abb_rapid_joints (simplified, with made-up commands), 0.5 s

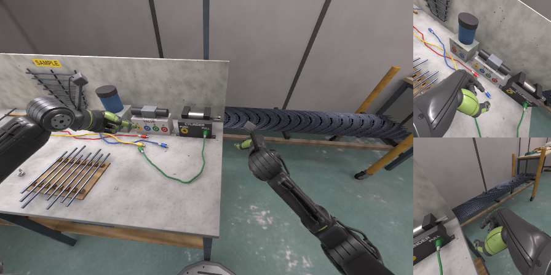R joints 32 23 -43 119 -5 -86 113, 542 -85 124, 58 51 -63, 67 -75 0, 18, tips 15 24 124, 15 70 125, 6 44 75, -10 40 66, -21 39 59. L joints 30 72 -17 114 68 -65 101, 513 332 203, 38 -69 -61, -66 -67 35, 15, tips 15 -26 124, 15 -67 126, 6 -43 74, -10 -40 66, -21 -39 60. Torso joints 428. Base. Camera 104 11 552, 72 7 -68, 10 -99 0
T_ROB_R: MoveAbsJ [32.4,23.0,-42.9,119.5,-4.9,-86.0,113.1], v10, fine, tool0;
T_ROB_R: g_MoveTo 18.1;
T_ROB_R: Set_thumb [15.4,23.6,123.9];
T_ROB_R: Set_index [15.4,69.8,125.3];
T_ROB_R: Set_middle [5.8,43.5,74.6];
T_ROB_R: Set_ring [-9.8,40.1,66.3];
T_ROB_R: Set_little [-21.0,39.2,59.3];
T_ROB_L: MoveAbsJ [30.2,72.2,-17.0,113.8,67.5,-65.2,100.6], v10, fine, tool0;
T_ROB_L: g_MoveTo 14.6;
T_ROB_L: Set_thumb [14.8,-25.7,124.3];
T_ROB_L: Set_index [15.4,-67.4,125.5];
T_ROB_L: Set_middle [6.2,-43.2,74.2];
T_ROB_L: Set_ring [-9.5,-40.5,65.8];
T_ROB_L: Set_little [-21.0,-38.8,59.7];
Set_torso [427.6];
Set_base [0.0,0.0,0.0];

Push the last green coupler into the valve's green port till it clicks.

T_ROB_R: MoveAbsJ [32.6,23.1,-44.3,118.2,-5.1,-85.7,114.1], v30, fine, tool0;
T_ROB_R: g_MoveTo 18.0;
T_ROB_R: Set_thumb [15.5,23.4,123.9];
T_ROB_R: Set_index [15.0,69.9,125.0];
T_ROB_R: Set_ring [-9.9,40.2,66.5];
T_ROB_R: Set_little [-21.5,39.1,58.9];
T_ROB_L: MoveAbsJ [30.1,72.1,-17.0,113.9,67.2,-65.3,100.9], v10, fine, tool0;
T_ROB_L: g_MoveTo 14.7;
T_ROB_L: Set_thumb [14.7,-25.7,124.3];
T_ROB_L: Set_index [15.2,-67.6,125.4];
T_ROB_L: Set_middle [6.1,-43.4,73.8];
T_ROB_L: Set_ring [-9.6,-40.4,65.0];
T_ROB_L: Set_little [-20.8,-38.8,59.7];
